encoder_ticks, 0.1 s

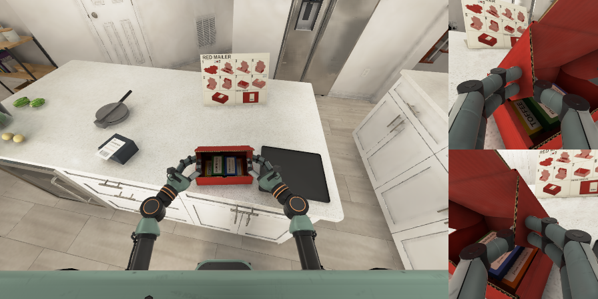R joints -19 -1 109 81 -32 14, 508 -113 126, 85 52 -7, 51 -85 -12, 2, tips 0 -8 146, 12 10 146, -12 12 147. L joints -20 -2 110 81 -31 13, 503 113 127, 86 -50 -6, -49 -86 13, 3, tips 0 9 145, 12 -10 146, -12 -12 147. Torso joints 846. Base. Head 0 52. Camera 123 1 688, 62 0 -79, 0 -100 0
1832,2040,3293,2971,1686,2212,2,0,-8,146,12,10,146,-12,12,147,1817,2028,3303,2974,1696,2200,3,0,9,145,12,-10,146,-12,-12,147,846,0,0,2048,2047,2639

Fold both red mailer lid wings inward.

1845,2066,3231,3125,1664,2027,0,0,5,140,12,3,143,-12,-3,142,1832,2057,3242,3127,1674,2018,0,0,-3,140,12,-1,144,-12,2,142,846,0,0,2048,2047,2639
